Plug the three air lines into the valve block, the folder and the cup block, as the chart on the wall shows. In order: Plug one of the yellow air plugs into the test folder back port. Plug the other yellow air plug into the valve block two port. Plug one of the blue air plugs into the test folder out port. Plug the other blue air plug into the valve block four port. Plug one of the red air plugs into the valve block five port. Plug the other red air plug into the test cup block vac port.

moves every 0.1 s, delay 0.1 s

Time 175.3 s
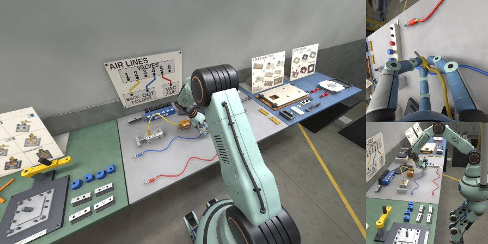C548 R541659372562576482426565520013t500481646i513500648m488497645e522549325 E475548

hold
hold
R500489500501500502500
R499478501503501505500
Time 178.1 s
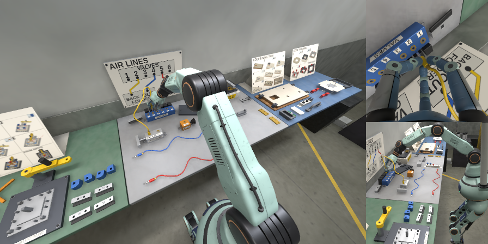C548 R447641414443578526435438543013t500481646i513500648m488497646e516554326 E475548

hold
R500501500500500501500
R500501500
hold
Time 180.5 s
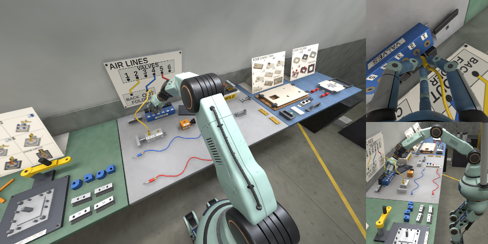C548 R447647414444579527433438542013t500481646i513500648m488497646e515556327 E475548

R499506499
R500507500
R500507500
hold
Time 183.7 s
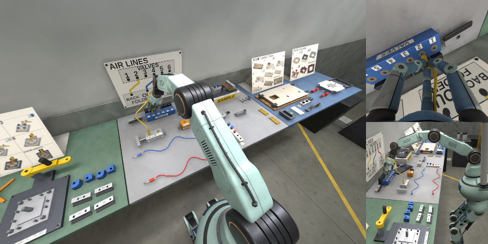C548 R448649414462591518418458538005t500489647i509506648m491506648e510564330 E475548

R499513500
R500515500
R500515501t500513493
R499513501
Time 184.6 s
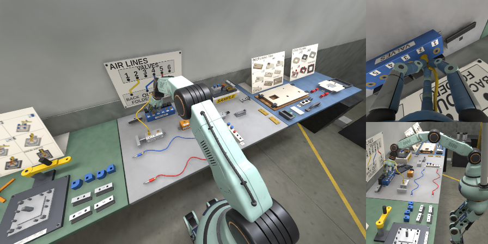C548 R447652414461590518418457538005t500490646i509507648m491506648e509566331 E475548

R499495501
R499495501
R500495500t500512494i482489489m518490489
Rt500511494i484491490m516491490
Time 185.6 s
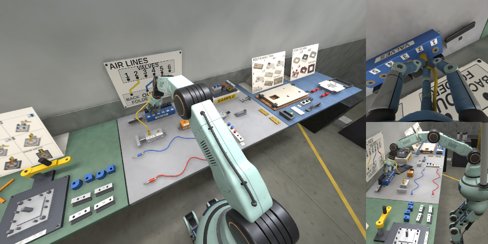C548 R447651414462591517417458538009t500486646i510505647m490505646e510565330 E475548

Rt500492500i509507499
Rt500497500i505504500
Ri501501500m499501500
Rt500501500
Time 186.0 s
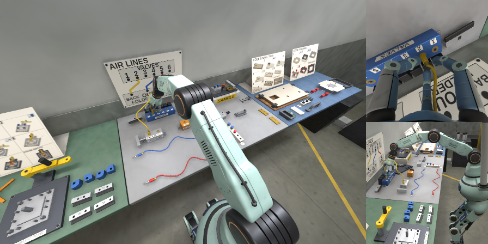C548 R447650414462591517417458538029t500477647i520512646m481511646e510565330 E475548

R501500500
hold
R501499500
R501497499
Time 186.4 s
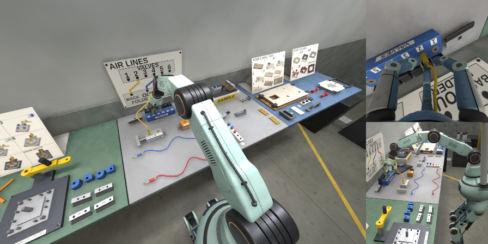C548 R448650414462591517417458538028t500478647i519511646m481511646e510565330 E475548

R504489498
R509481496
R515474497500501500500
R519470499499502501500
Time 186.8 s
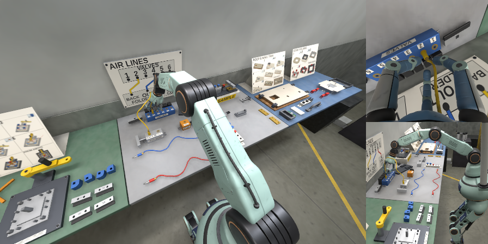C548 R452643413462591518418458538028t500478647i519511646m481511646e513558327 E475548

R522471501495507502500
R522476501490512504500
R518484495489514505500
R512491487489514504500
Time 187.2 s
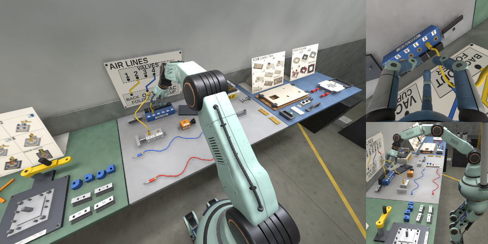C548 R460632412459590514427459555028t500478647i519511646m481511646e518552326 E475548

R506495480488514504500
R501499478488514504500
R499502478488514503500
R498503478488514503500
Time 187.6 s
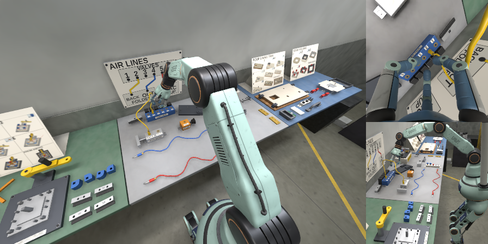C548 R462631404457590508442465574028t500478647i519511646m481511646e520547323 E475548

R498504478488514503500
R497504479488514503500
R497505479487514503500
R497504479487513502500
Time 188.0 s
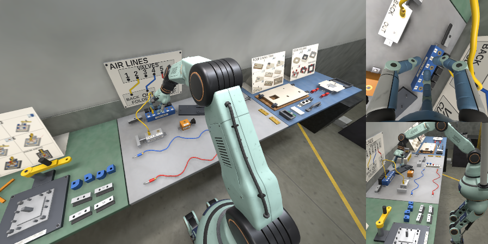C548 R460633393453588500464480591028t500478647i519511646m481511646e521542319 E475548

R497504479488513502500
R497505479488514502500
R496504478487514501500
R496504478486513501500
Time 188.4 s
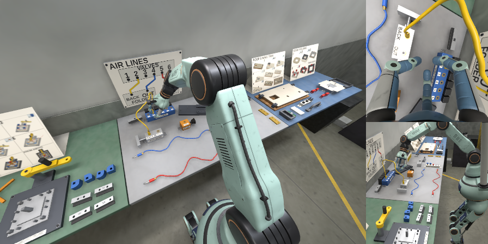C548 R459635383450587494484498599028t500478647i519511646m481511646e521540317 E475548

R497504479487513501500
R497504479487513501500
R497504479487513500500
R497505478486513500500
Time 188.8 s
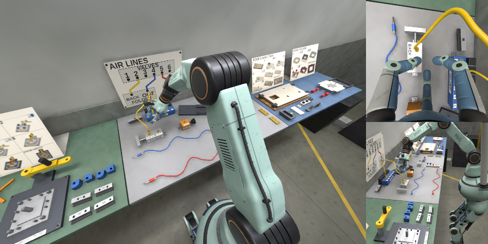C548 R457636374448584488504517598028t500478647i519511646m481511646e521538314 E475548

R497505479486513500500
R497505479487513500500
R497506479487513499500
R497507479486513499500
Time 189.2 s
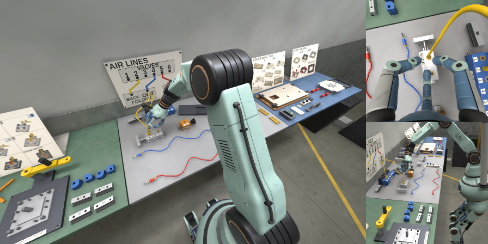C548 R456639364445581482524537590028t500478647i519511646m481511646e521536313 E475548

R497508480486512499500
R496509480486512499500
R496510481486512499500
R497512481486512498500
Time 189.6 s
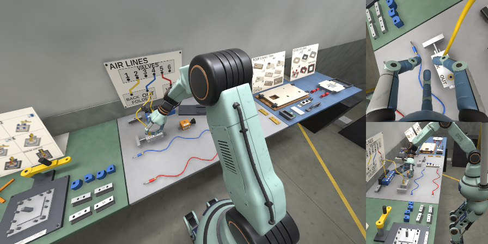C548 R454643355442578475541554574028t500478647i519511646m481511646e520536312 E475548

R498514483486512498500
R498515484486512498500
R498517485485511497500
R498519486485511497500
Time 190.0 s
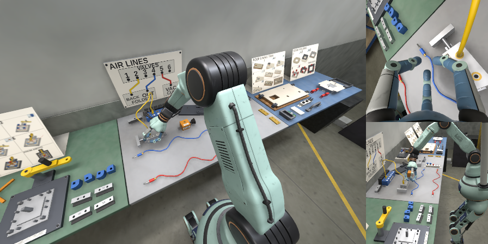C548 R453649348440574469554566552028t500478647i519511646m481511646e518539315 E475548

R498521485487510497500
R498520485490508498500
R498512491494505499500
hold
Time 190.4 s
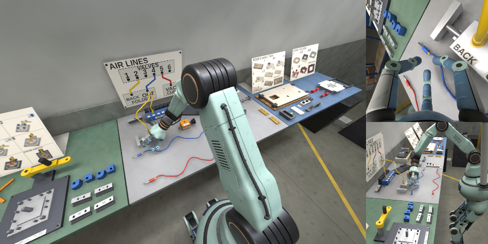C548 R452657342438571466562571534028t500478647i519511646m481511646e516543317 E475548

hold
hold
R487506493501504500500
R474512487501508500500
R473515487500510500500
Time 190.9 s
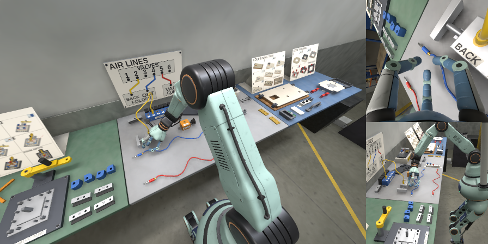C548 R448659340437571468563570532028t500478647i519511646m481511646e513543316 E475548

R479515490500509500500
R487516493500506500500
R494516496
R497514499
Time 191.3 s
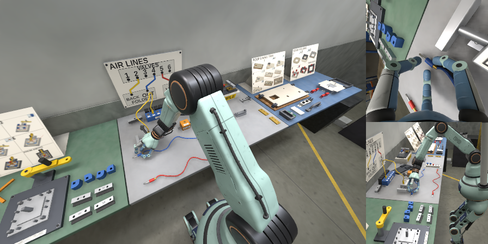C548 R440666337434571475567570525028t500478647i519511646m481511646e508547316 E475548

R498510499501501500500
R498507499m499504502
R498506499500500500500i502506503
Rm497507503
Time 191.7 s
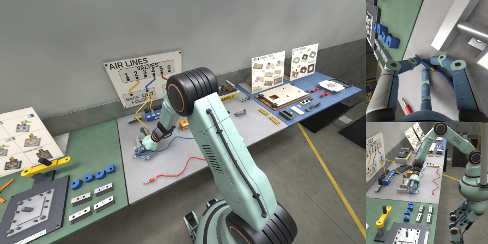C548 R440668337434571476567570525023t500478647i518505644m483505644e507548317 E475548

Ri503508504m497508504
Ri503509504m496509504
Ri504510504m496510504
Rt500504500i490499501m510499501
Ri480493489m520494489
Rt500504500i481494489
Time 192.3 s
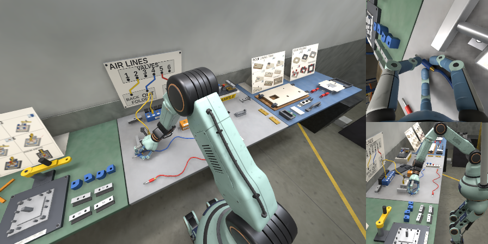C548 R440668337434571476567570525014t500481647i513502645m487502645e507548317 E475548

Ri487499491m513499491
Rt500502500i487502494m513501494
Rt500503500
Rt500504500
Rm512500494
hold
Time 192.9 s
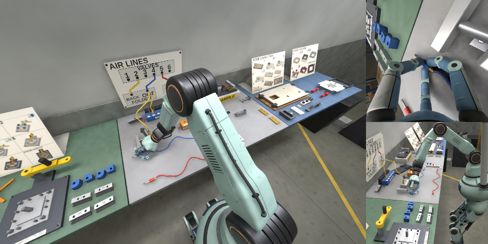C548 R440669336434571476567570525012t500483647i512502643m488502643e507548317 E475548

hold
R500500499
R500496499
R500490500
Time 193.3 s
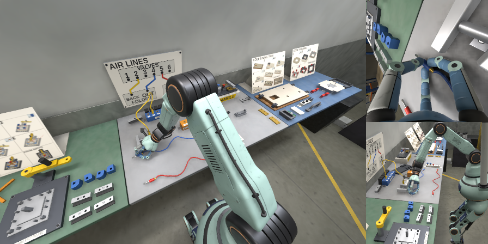C548 R440668336434571476567570525012t500483647i512503643m487502643e507548317 E475548

R500485500t500498499
R500480500t500496499
R500479500t500495499
R500486500t500495499
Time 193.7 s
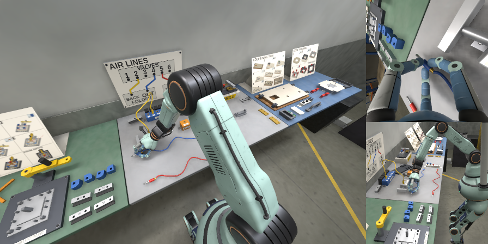C548 R440661336434571476567570525013t500482646i511504643m487503643e510542313 E475548

Rt500499500
R500500500t500502501
R500500500
R500498500
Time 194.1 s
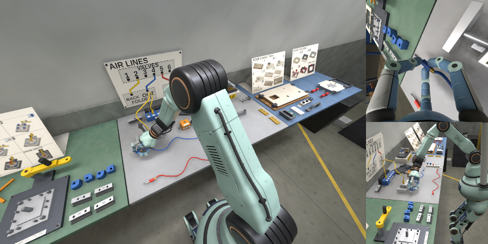C548 R440659336434571476567570525014t500480646i511504643m487503643e510541312 E475548

R500489500504498498500
R501480500508496495500
R503477500511494492500
R507478501513493491500
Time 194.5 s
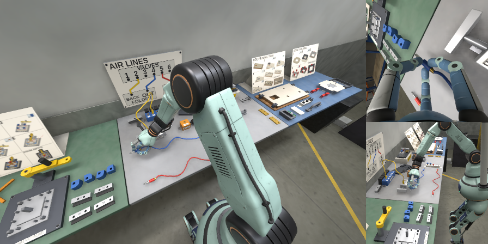C548 R440653336439576479569565533013t500481647i511504643m487503643e512535306 E475548

R510479503513492490500
R512481504514492490500
R514484505514492490500
R515486505513492490500
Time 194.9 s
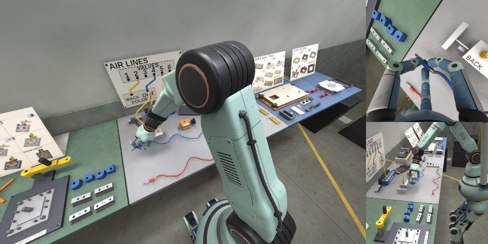C548 R444645338450586488572548551013t500481647i511504643m487503643e516529299 E475548

R517488506513492489500
R518490506513492489500
R518493506514492490500
R519495506514491489500
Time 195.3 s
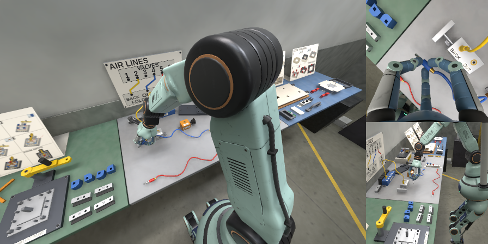C548 R453640341466594503569523568013t500481647i511504643m487503643e520523291 E475548

R520497506514491489500
R520499506514492489500
R518500507513493489500
R517500509514493489500
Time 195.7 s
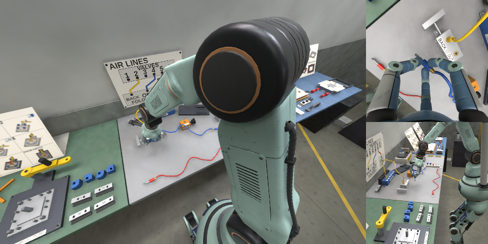C548 R462639344480596519561497579013t500481647i511504643m487503643e522520287 E475548

R515500512514493490500
R512500514514492489500
R506500516514493489500
R501501517514493489500
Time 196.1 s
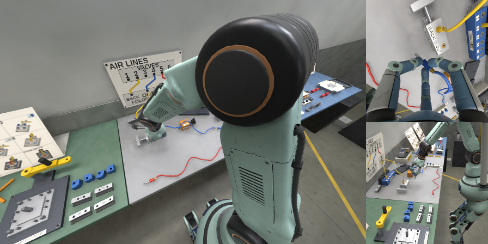C548 R468639350491592537549472582013t500481647i511504643m487503643e521520286 E475548

R497501518514493489500
R494500518515494489500
R492501517515494489500
R491503516514494489500
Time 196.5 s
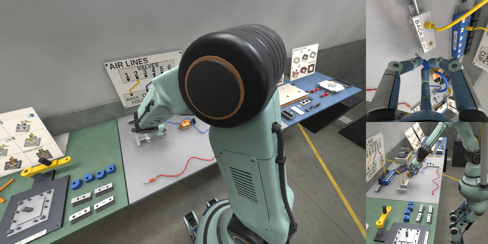C548 R467639358501583555535448578013t500481647i511504643m487503643e514524289 E475548

R492504517514494488500
R492505518514494488500
R492508518511496491500
R492509517508498494500
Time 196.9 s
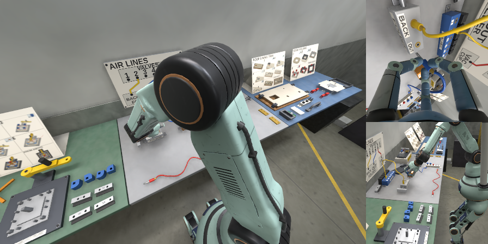C548 R463641366509570571518429568013t500481647i511505643m487502643e505531293 E475548

R496506511504499497500
hold
R501500500
hold
